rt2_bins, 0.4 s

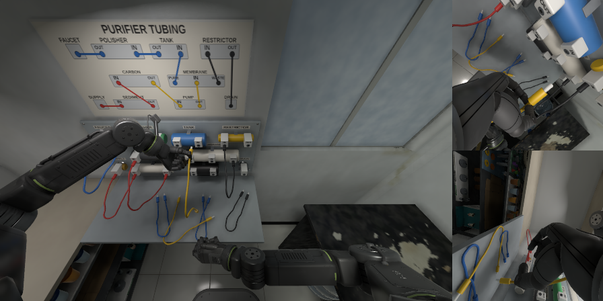R 302 76 143, 75 33 -57, -36 93 7, 14, tips 14 20 90, 14 59 91, 5 36 62, -8 34 56, -18 33 50. L 488 114 370, 6 -96 -27, -10 -28 96, 0, tips 15 -33 89, 16 -46 91, 6 -38 53, -9 -36 47, -18 -35 43. Base. Head 0 44. Camera 136 1 745, 72 0 -69, 0 -100 0

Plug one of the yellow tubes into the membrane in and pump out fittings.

0 125 132 127 128 136 126 210 128 128 128 128 128 128 128 128 128 128 128 128 128 128 128 132 127 132 126 134 135 254 128 128 128 128 128 128 128 128 128 128 128 128 128 128 128 128 128 128 128 128
